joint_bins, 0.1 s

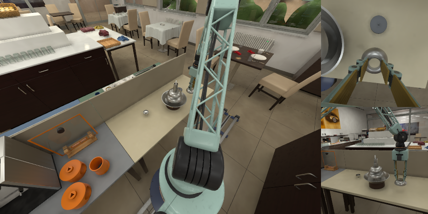R joints 59 52 93 0 34 -59, 475 -727 898, 1 -1 -100, 0 -100 1, 44. Torso joints 207. Camera 36 157 1634, 48 -45 -75, -69 -73 0

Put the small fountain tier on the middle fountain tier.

127 122 131 128 132 129 45 128
